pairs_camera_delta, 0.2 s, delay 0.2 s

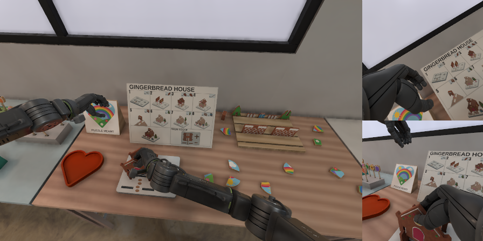R -179 160 608, -66 45 60, -3 -82 58, 3, tips 13 29 104, 18 45 106, 4 44 105, -11 40 102, -24 41 92. L -294 -41 591, 28 36 89, -11 93 -34, 29, tips 13 -18 104, 18 -60 105, 4 -60 105, -11 -60 102, -23 -62 92. Base. Camera 701, 0 -69 -72

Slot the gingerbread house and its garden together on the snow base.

R: position x=+0 y=+5 z=+6 rotation rx=-0.1 ry=-0.3 rz=-0.4 grip=-3 thumb thumb_x=-2 thumb_y=+13 thumb_z=-5 index index_x=-1 index_y=-8 index_z=-3 middle middle_x=+0 middle_y=+0 middle_z=+0 ring ring_x=+1 ring_y=-4 ring_z=-2 little little_x=+0 little_y=+0 little_z=+0 | L: position x=+0 y=+0 z=+0 rotation rx=-0.1 ry=-0.1 rz=+0.1 grip=+1 thumb thumb_x=+0 thumb_y=+0 thumb_z=+0 index index_x=+0 index_y=-1 index_z=+0 middle middle_x=+0 middle_y=+0 middle_z=+0 ring ring_x=+0 ring_y=+0 ring_z=+0 little little_x=+0 little_y=+0 little_z=+0 | base forward=+0 left=+0 turn_left=+0.0
